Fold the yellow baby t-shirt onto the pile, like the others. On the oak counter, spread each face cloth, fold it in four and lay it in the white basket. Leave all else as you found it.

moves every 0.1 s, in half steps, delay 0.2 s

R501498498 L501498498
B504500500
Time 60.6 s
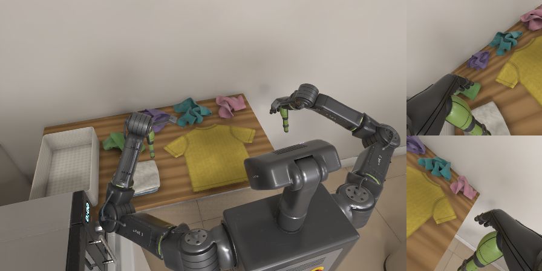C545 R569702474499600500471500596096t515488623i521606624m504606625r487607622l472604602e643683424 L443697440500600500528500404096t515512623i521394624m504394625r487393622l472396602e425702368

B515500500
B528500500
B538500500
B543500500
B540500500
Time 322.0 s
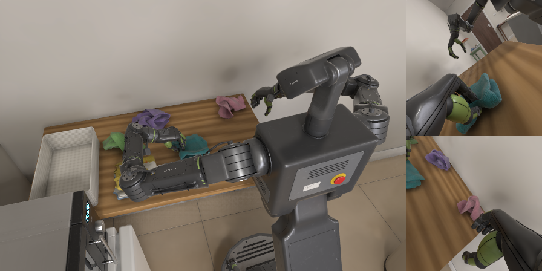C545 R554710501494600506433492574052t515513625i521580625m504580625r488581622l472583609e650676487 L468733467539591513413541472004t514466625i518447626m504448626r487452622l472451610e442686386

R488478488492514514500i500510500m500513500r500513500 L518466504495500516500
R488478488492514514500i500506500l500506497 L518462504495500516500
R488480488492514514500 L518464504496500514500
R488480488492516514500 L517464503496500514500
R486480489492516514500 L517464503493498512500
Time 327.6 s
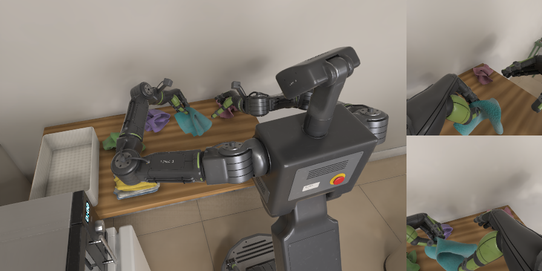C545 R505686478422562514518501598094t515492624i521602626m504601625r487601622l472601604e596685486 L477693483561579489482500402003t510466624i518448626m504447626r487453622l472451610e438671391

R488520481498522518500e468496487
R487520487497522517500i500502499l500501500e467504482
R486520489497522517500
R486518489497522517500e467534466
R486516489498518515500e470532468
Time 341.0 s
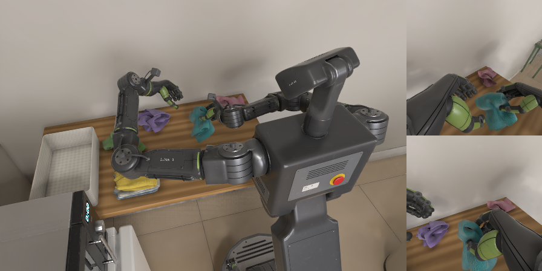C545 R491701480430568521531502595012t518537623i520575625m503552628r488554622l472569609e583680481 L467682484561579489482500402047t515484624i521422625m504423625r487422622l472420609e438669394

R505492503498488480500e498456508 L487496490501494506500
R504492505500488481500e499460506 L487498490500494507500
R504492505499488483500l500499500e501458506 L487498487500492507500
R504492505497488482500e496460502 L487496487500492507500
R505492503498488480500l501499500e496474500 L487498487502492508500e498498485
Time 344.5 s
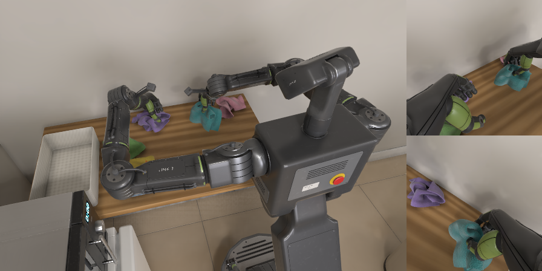C545 R492702493490600501477496597010t519539622i520575625m503553628r488554622l472560609e579653482 L449688470543590502505500400047t515484624i521422625m504423625r487422622l472420609e438662372

R504520500507492497500e502522501
R504520493508492498500e497532501
R506522487508492498500l500499500e498534499
R508522479508494498500e495534497
R508522475508494498500e493530496
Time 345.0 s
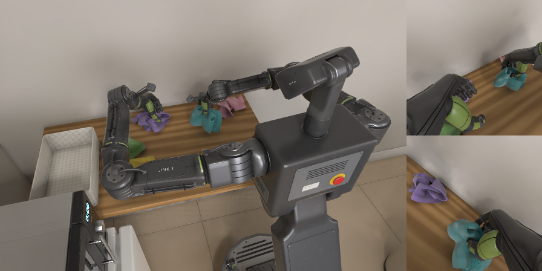C545 R492708495493600506469492595010t519540622i520575625m503553628r488554622l473559609e580658483 L449688470543590502505500400047t515484624i521422625m504423625r487422622l472420609e438661372

R510522473508494498500l500499500e498528496
R510522473507496500500e500538496
R510518476508498502500e502532497
R510520476508498502500l500499500e499532494
R511518474508498502500e501538494
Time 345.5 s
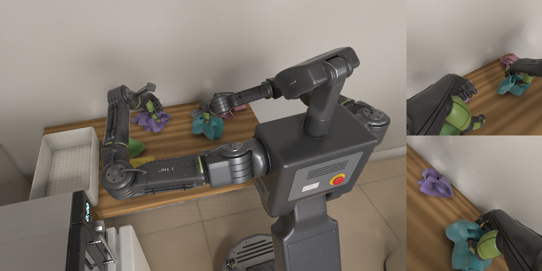C545 R494715489494599514463485592009t520540622i520575625m503553628r488554622l473557609e580667483 L449687470543590502505500400047t515484624i521422625m504423625r487422622l472420609e438661372

R511518471507496504500e500534493
R511518474507498504500l500499500e500532493
R511516474510498504500e500542488
R511518471510498504500e499546486
R511516471508498502500l500499500e499546483 L503496499
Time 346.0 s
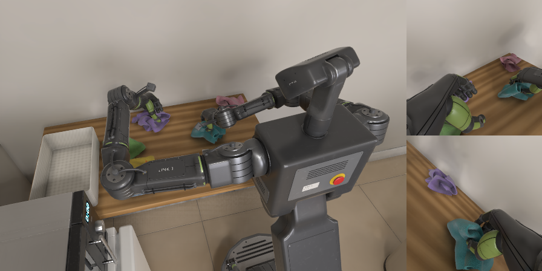C545 R496721483491597520462477590009t520540621i520575625m503553628r488554622l473556609e581676482 L449688470543590502505500400047t515484624i521422625m504423625r487422622l472420609e438662372

R511518471508500502500e500548481
R510516473510500504500e498544480
R511516474510500504500i500499500e501542479
R511516471509500505500e502544478
R511516471509500505500r500499500e501544475
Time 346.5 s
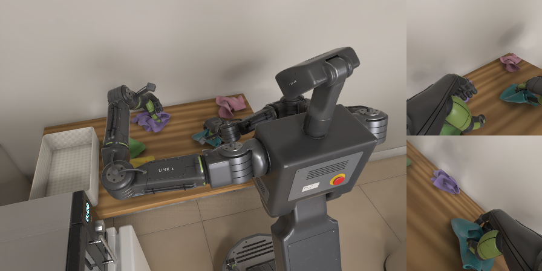C545 R498726476488595529462469587009t520540621i520575625m503553628r488554622l472555609e582689477 L449688470543590502505500400047t515484624i521422625m504423625r487422622l472420609e438662372

R511516471510500504500e501542475
R511514471510500504500e501540472
R512514470510500504500e503540472
R511512471507500504500e503536472
R509508482503500502500e502522482
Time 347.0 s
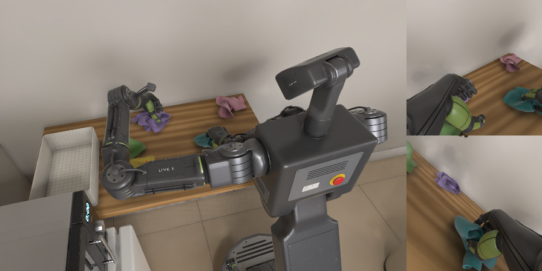C545 R500731469484592537463460584009t520540621i520575625m503553628r488554622l472555609e583701471 L449688470543590502505500400047t515484624i521422625m504423625r487422622l472420609e438662372

Re498508492
R503500499
hold
hold
Rt496500500i500502500m501498497r499507501l499507501
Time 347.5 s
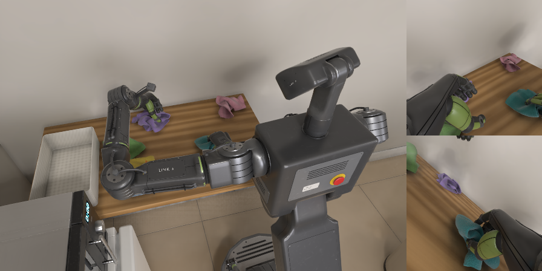C545 R501732466483590540464457582009t520540621i520575625m503553628r488554622l472555609e584706467 L449688470543590502505500400047t515484624i521422625m504423625r487422622l472420609e438662372

R502498497498500499500t496483502i500505500m500514499r499519501l499516502e501512491
R502496497t495472503i501507500m500529499r500522500l500522501e502518485
R502496497497500501500t495471502i501506500m501523498r501521499l500518500e501514487
R504496498496500500500t498483501m501514498l501512499e502512489
R505496496t499494500m500506498r500507499l501509498e500512488
R505494496498500499500e498512487
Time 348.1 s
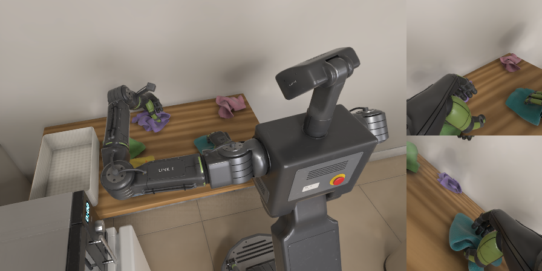C545 R501732465483591538464458583049t516516624i521581625m504578627r487577622l472577611e585709465 L449687470543590502505500400047t515484624i521422625m504423625r487422622l472420609e438662372

R502496497498500499500t500501500e498510487
R502496497498500499500l500501500
R502496497497500501500
R504496498496500500500
R504496498
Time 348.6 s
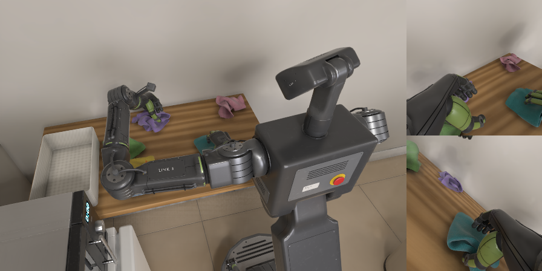C545 R502732464484592536463461584058t515510624i521583625m504583625r488583622l473586609e585712463 L449687470543590502505500400047t515484624i521422625m504423625r487422622l472420609e438662372

Rm500499500
hold
hold
R505476496495500497500
R508456495489500495500
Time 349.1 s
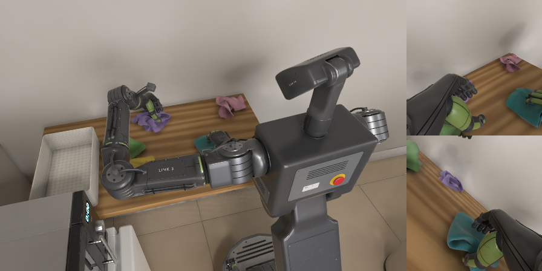C545 R502731464485593534463463585057t515510624i521583625m504583625r488583622l473586609e585712463 L449688470543590502505500400047t515484624i521422625m504423625r487422622l472420609e438662372

R507450497487500494500e481474512
R509456501487500494500e482464522
R511464502490498496500e490466524
R512472503492498498500e499476521
R515476507491496499500e506480520
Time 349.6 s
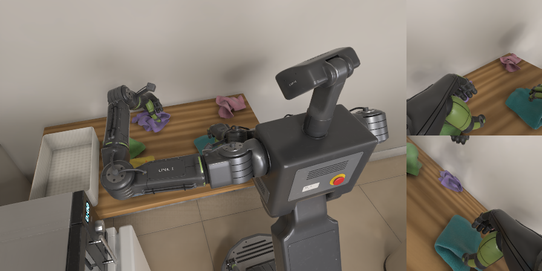C545 R503721463489596524461473588057t515510624i521583625m504583625r488584622l473586609e582707466 L449688470543590502505500400047t515484624i521422625m504423625r487422622l472420609e438662372

R520476510493494500500e513480524
R523478512494494499500e517478529
R526480516494494499500e520472533
R529482518493496500500e526468537
R532482520493496500500e534470537
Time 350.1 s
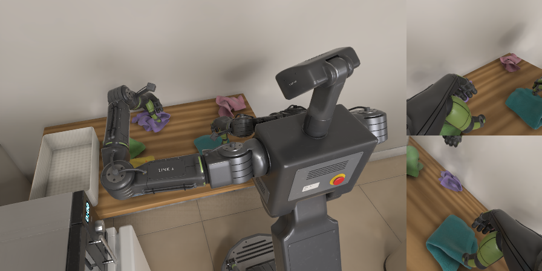C545 R508716466489598517456480588057t515510624i521583625m504583625r488584622l473586609e585701473 L449688470543590502505500400047t515484624i521422625m504423625r487422622l472420609e438662372

R536482522493494500500e539478531
R539484524494494499500e545478530
R543486529496494500500e553472532
R547490531494494501500e559466534
R548492532493494500500e565464533
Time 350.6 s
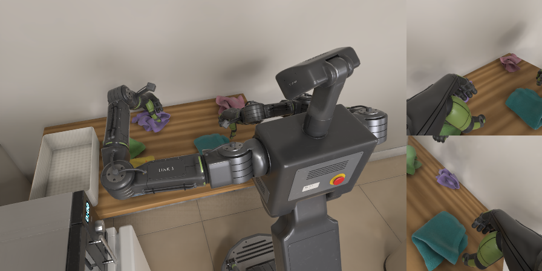C545 R517711472488599510452485586057t515510624i521583625m504583625r488584622l473586609e596693482 L449687470543590502505500400047t515484624i521422625m504423625r487422622l472420609e438662372

R549492535491494499500
R551492539493494500500
R551496539494496499500
R533496523
R513498506
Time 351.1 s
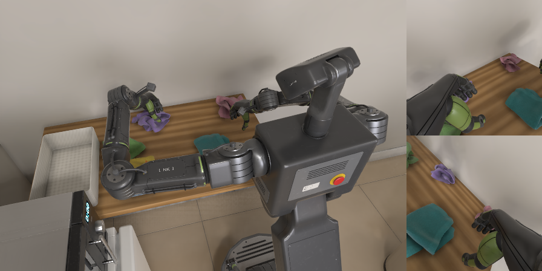C545 R530710482488599503447491584057t515510624i521583625m504583625r488584622l473586609e615687489 L449688470543590502505500400047t515484624i521422625m504423625r487422622l472420609e438662372

hold
hold
hold
hold
R499498502502486504500t500511500i500495500m500490500r500490500l500489500
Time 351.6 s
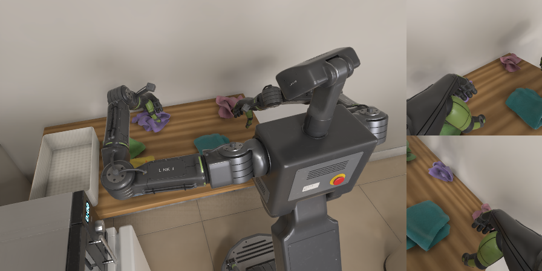C545 R532710484488599502447492584057t515510624i521583625m504583625r487584622l473586609e620687490 L449688470543590502505500400047t515484624i521422625m504423625r487422622l472420609e438662372

R492498505504474505500
R492500505506470506500t500504500i500495500m500495500r500495500l500496500
R492500505506470506500t500503499i500495500m500498500r500497500l500498500
R492502505506470506500t500502500i500495500l500499500
R491502506504470505500
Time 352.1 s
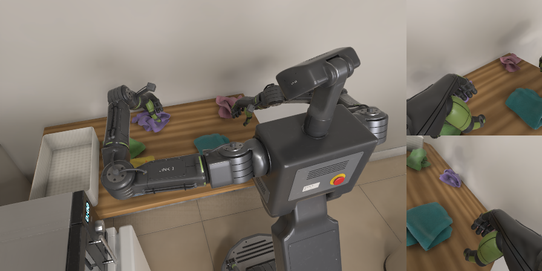C545 R531710485485599503435488575042t515519625i521578625m504574625r488575622l472576609e624687489 L449688470543590502505500400047t515484624i521422625m504423625r487422622l472420609e438662372

R491504506504470505500t501504500m500498500
R491502506506470506500t501500500i500501500m501500500e522494499
R492504505506470506500t500499500i500499500e519492500
R491504504506470506500
R491506504504470505500
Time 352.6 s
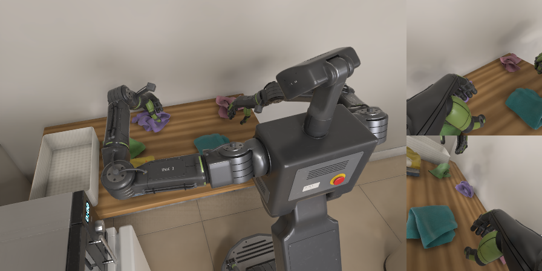C545 R527711487479598503415480549036t515522624i521574625m504573625r488573622l472575609e631687489 L449688470543590502505500400047t515484624i521422625m504423625r487422622l472420609e438662372

R490504505504470505500m499500500
R491504506506470506500
R492506505506470506500
R490506505504470505500
R490506505504470505500
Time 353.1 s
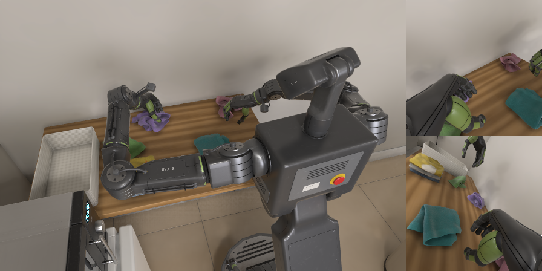C545 R524712488474597502407475525037t515521624i521572625m504573625r488573622l472575609e634685489 L449688470543590502505500400047t515484624i521422625m504423625r487422622l472420609e438662372

R490506505506470506500
R490508505505470508500
R490508505500470507500
R490508508499470506500
R489510510498470508500
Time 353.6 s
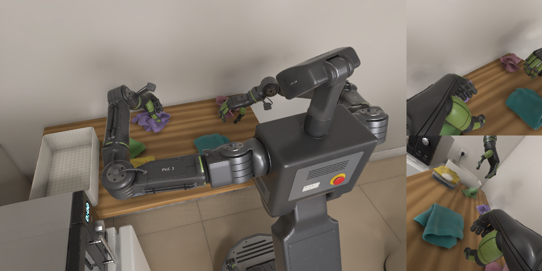C545 R519715490469595497405469494037t515521624i521572625m504573625r488573622l472575609e633684490 L449688470543590502505500400047t515484624i521422625m504423625r487422622l472420609e438662372

R488512509498470508500
R486512508499470509500
R486514508498470508500
R487518506496470510500
R488520504496470510500
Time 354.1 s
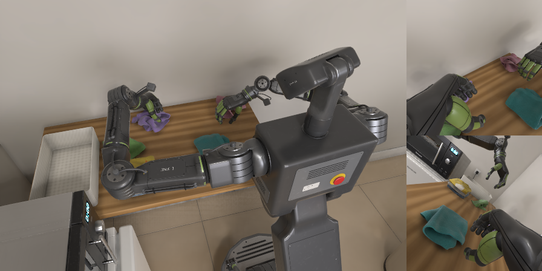C545 R515718493464592485413462469037t515521624i521572625m504573625r488573622l472575609e625690488 L449688470542591502505500400047t515484624i521422625m504423625r487422622l472420609e438662372

R491522504498472508500
R490524501500474507500
R492532498500484504500
R493538496e476508493
R498526496
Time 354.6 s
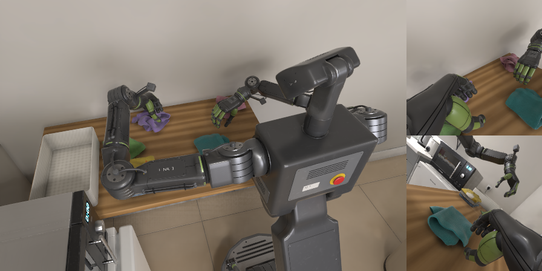C545 R511725494463589473427454449037t515521624i521572625m504573625r488573622l472575609e611694486 L449688470543590502505500400047t515484624i521422625m504423625r487422622l472420609e438662372

hold
R504498498
hold
hold
R498504496
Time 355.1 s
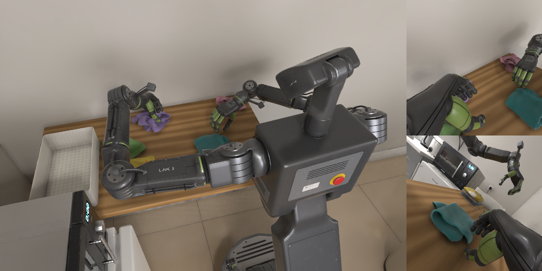C545 R510730493463589473427454449037t515521624i521572625m504573625r488573622l472575609e609696485 L449688470542591502505500400047t515484624i521422625m504423625r487422622l472420609e438662372

R491508492
R487510490
R487508490
R489504491
R489500491
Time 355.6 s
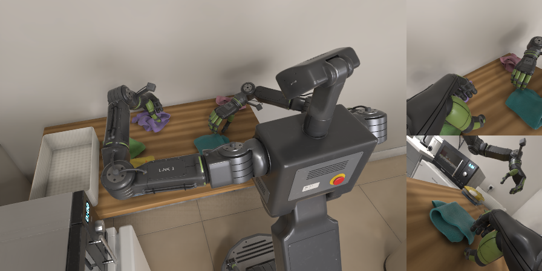C545 R508732492463589473427454449037t515521624i521572625m504573625r488573622l472575609e607697484 L449688470543590502505500400047t515484624i521422625m504423625r487422622l472420609e438662372

R487498490
R487498490
R487498490
R487498487
R487496487
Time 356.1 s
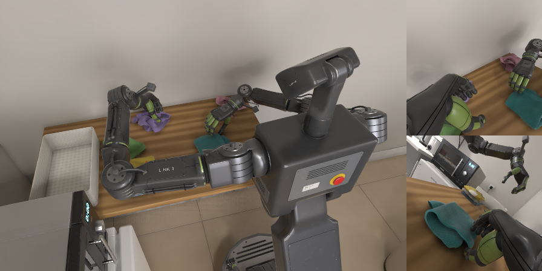C545 R504733490463589473427454449037t515521624i521572625m504573625r488573622l472575609e604697483 L449688470543590502505500400047t515484624i521422625m504423625r487422622l472420609e438662372

R488496488
R487496490
R487496487
hold
R499498497
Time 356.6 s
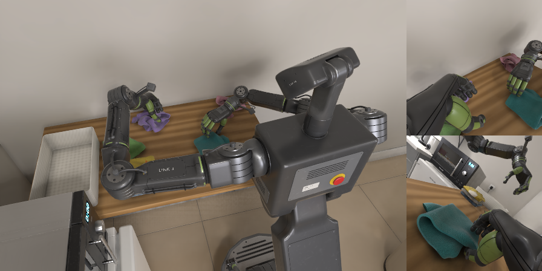C545 R499733487463589473427454449037t515521624i521572625m504573625r488573622l472575609e600697482 L449688470543590502505500400047t515484624i521422625m504423625r487422622l472420609e438662372

R503498499
hold
Rt500505500i500497500m500495500r500495500l500495500
R506500501
R508500502t500505500i500497500m500495500r500495500l500495500
R508500502t500504500i500497500m500495500r500495500l500495500
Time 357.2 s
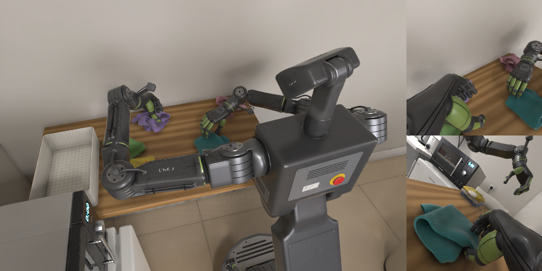C545 R499732486463589473427454449032t515523624i521571625m504570625r488570622l472573609e599697482 L449688470543590502505500400047t515484624i521422625m504423625r487422622l472420609e438662372

R508500502t500504500i500497500m500495500r500495500l500495500
R508500502t500504500i500497500m500495500r500495500l500495500
R509500501t500504500i500497500m500495500r500495500l500494500
R509500501t500504500i500497500m500495500r500495500l500494500
R508500502t500504500i500497500m500495500r500495500l500494500
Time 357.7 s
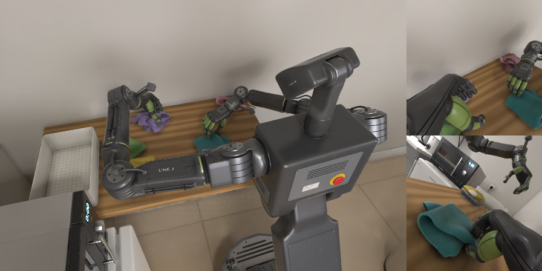C545 R500733487463589473427454449021t515529624i521566625m504563625r488563622l472566609e600698482 L449688470543590502505500400047t515484624i521422625m504423625r487422622l472420609e438662372

R508500502t500505500i500496500m500495500r500495500l501494500
R508500502t499505500m500495500r500495500l501494500
R507500500t499505500i500496500m500495500r500495500l500494500
R507500500t500505500i500496500m500495500r500495500l500494500
Rt500506500i500495500m500494500r500495500l500495500
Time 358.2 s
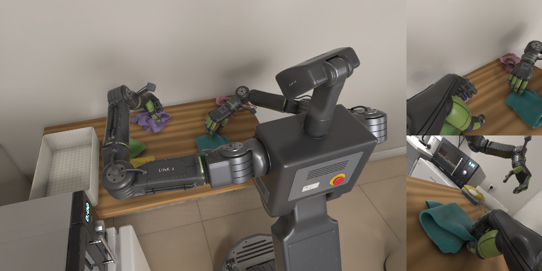C545 R502734489463589473427454449007t515536625i521562625m504555626r487555622l473555610e601698482 L449688470543590502505500400047t515484624i521422625m504423625r487422622l472420609e438662372

Rt500507499i500495500m501493499r500495500
Rt500509499i500494500
R503496499t501505498i499493499m501496498
Ri499492499
Ri500491498m500496498
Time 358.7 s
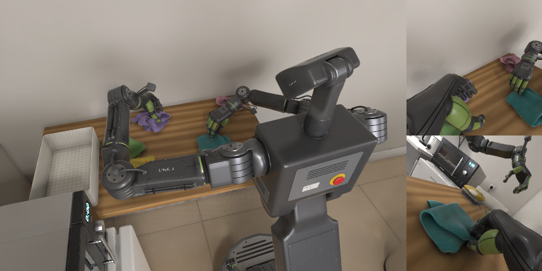C545 R502734489463589473427454449003t515537626i522558627m504552628r487548622l472549610e602698482 L449688470543590502505500400047t515484624i521422625m504423625r487422622l472420609e438662372

hold
Rt501514496i499494497m500495497
Rt502521493i498490496m500494496
Rt503527490i498487495m501492496
R502496497
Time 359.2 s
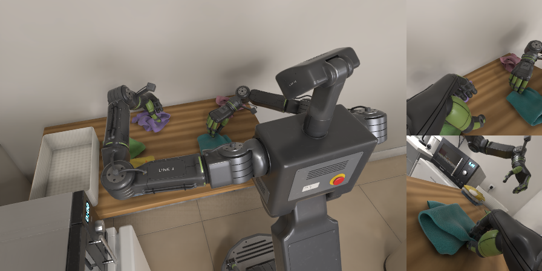C545 R502734489463589473427454449002t515535626i522554626m504551627r487547622l472549610e602698482 L449688470543590502505500400047t515484624i521422625m504423625r487422622l472420609e438662372

R501478491503506499500t503525490
R501460487505512496500e527480517
R502450485503516495500
R502448485503516495500
R502450485503516495500
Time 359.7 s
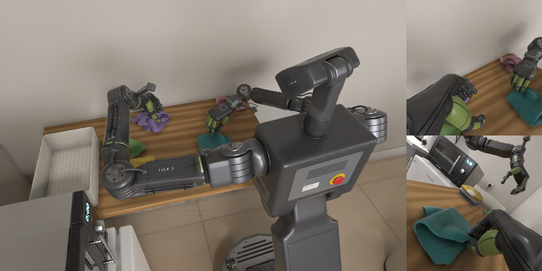C545 R502728487464590477423457452001t514537625i521554626m504552627r487547622l472549610e605696484 L449688471543590502505500400047t515484624i521422625m504423625r487422622l472420609e438662372

R502450489503516495500
R502452492502518497500
R503452495502520497500
R504452498502524497500e517456518
R504454500499528497500e517450518
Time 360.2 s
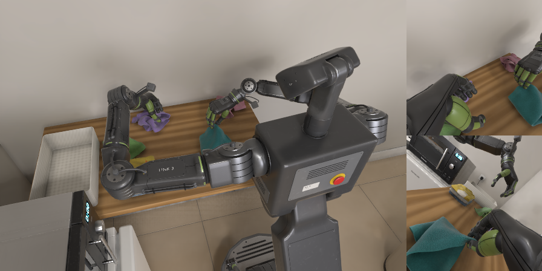C545 R502715485465592485415462465001t514537625i521554626m504552627r487547622l472549610e612688488 L449688470543590502505500400047t515484624i521422625m504423625r487422622l472420609e438662372

R503454499498530499500
R504454500500530500500
R504454500501530498500
R504454500499530497500
R504456500498530499500
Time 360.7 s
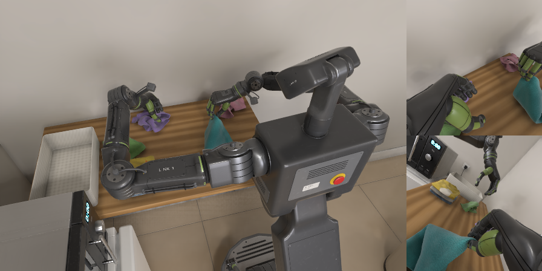C545 R502703485464593495408464488001t514537625i521554626m504552627r487547622l472549610e617676493 L449688470543590502505500400047t515484624i521422625m504423625r487422622l472420609e438662372

R506456501500532500500
R505454503501532498500
R503454502501530498500e485468502
R503456502500530500500
R505454503500530500500
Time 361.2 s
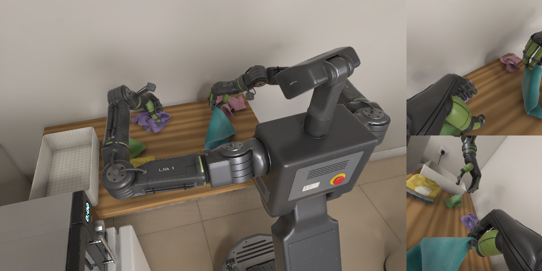C545 R503691486466594505408465515001t513537625i521554626m504552627r487547622l472549610e618667494 L449688470543590502505500400047t515484624i521422625m504423625r487422622l472420609e438662372

R506452506500530500500
R506454506499530502500
R506454506498528503500
R506456509498528503500
R507454511498528503500
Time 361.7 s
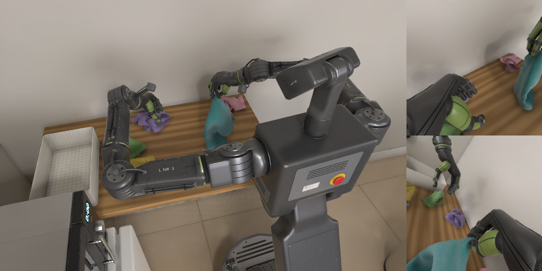C545 R504679488468594514416465541001t513537625i521553626m504553627r487547622l472549610e613660494 L449688470543590502505500400047t515484624i521422625m504423625r487422622l472420609e438662372

R507454516498528503500
R507454519499528502500e480466495
R507454519500528504500e481462493
R507454519500528504500
R509454520498528503500
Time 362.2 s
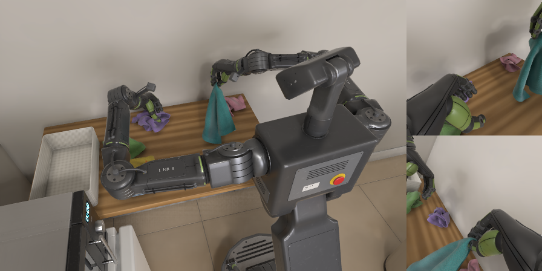C545 R505669492470593520429464560001t512537625i521553626m504553627r487547622l472549610e609652493 L449688470543590502505500400047t515484624i521422625m504423625r487422622l472420609e438662372

R508454521498528503500
R508458521498526503500
R507472511501514503500
R505488503502504501500
hold
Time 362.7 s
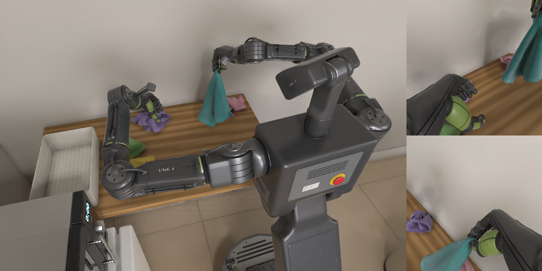C545 R506656499472593526450463578001t512537625i521553626m504553627r487547622l472549610e604644491 L449688470543590502505500400047t515484624i521422625m504423625r487422622l472420609e438662372

hold
R502500497500500500500
hold
hold
hold
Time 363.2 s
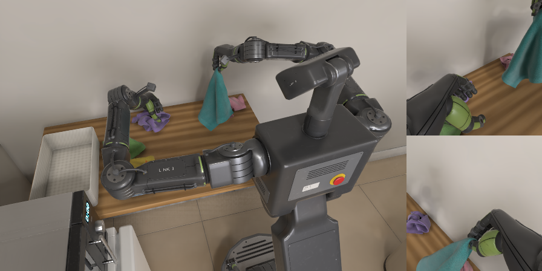C545 R506656499472592526450463578001t512537625i521553626m504553627r487547622l472549610e603643491 L449688470543590502505500400047t515484624i521422625m504423625r487422622l472420609e438662372

hold
hold
hold
hold
hold
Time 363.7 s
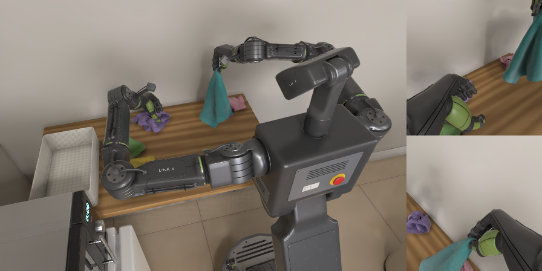C545 R506656499472592526450463578001t512537625i521553626m504553627r487547622l472549610e603643491 L449688470543590502505500400047t515484624i521422625m504423625r487422622l472420609e438662372

hold
hold
hold
hold
hold
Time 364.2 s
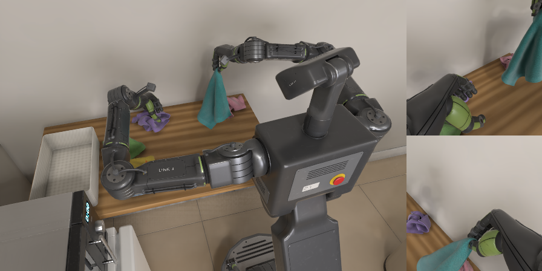C545 R506656499472592526450463578001t512537625i521553626m504553627r487547622l472549610e603643491 L449688470543590502505500400047t515484624i521422625m504423625r487422622l472420609e438662372

hold
hold
hold
hold
hold
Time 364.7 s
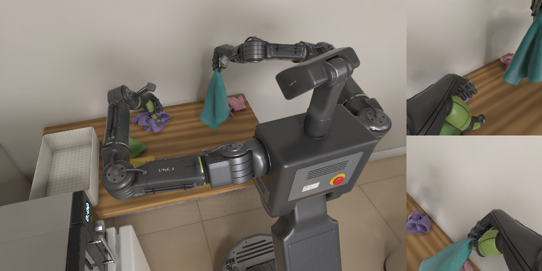C545 R506656499472592526450463578001t512537625i521553626m504553627r487547622l472549610e603643491 L449688470543590502505500400047t515484624i521422625m504423625r487422622l472420609e438662372

hold
hold
hold
hold
hold
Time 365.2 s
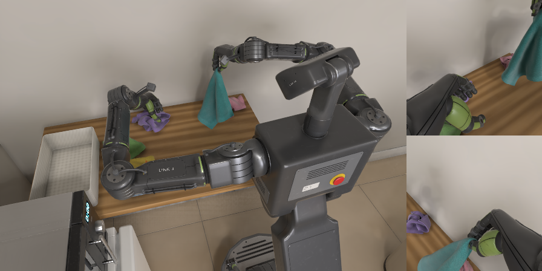C545 R506656499472592526450463578001t512537625i521553626m504553627r487547622l472549610e603643491 L449688470543590502505500400047t515484624i521422625m504423625r487422622l472420609e438662372

hold
hold
hold
hold
hold
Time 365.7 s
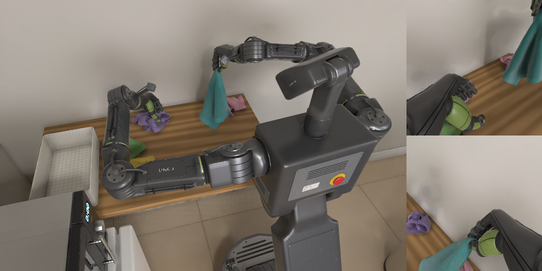C545 R506656499472592526450463578001t512537625i521553626m504553627r487547622l472549610e603643491 L449688470543590502505500400047t515484624i521422625m504423625r487422622l472420609e438662372

hold
hold
hold
hold
hold
